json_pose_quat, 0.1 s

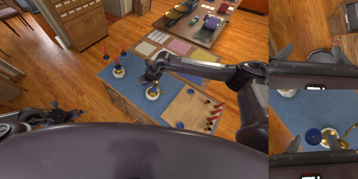R 508 -36 968, 35 15 -93, 40 -92 0, 72. L 233 394 922, 25 18 -95, 57 -82 0, 110. Base. Camera 120 7 1543, 48 4 -88, 8 -100 0
{"right": {"position": [0.508, -0.036, 0.968], "rotation": [0.038, -0.961, -0.200, -0.188], "gripper": 0.072}, "left": {"position": [0.233, 0.394, 0.922], "rotation": [0.049, -0.942, -0.297, -0.148], "gripper": 0.110}, "base": [0.000, 0.000, 0.000]}

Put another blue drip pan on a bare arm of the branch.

{"right": {"position": [0.486, -0.044, 0.984], "rotation": [0.039, -0.963, -0.186, -0.193]}, "left": {"rotation": [0.050, -0.942, -0.297, -0.148]}}
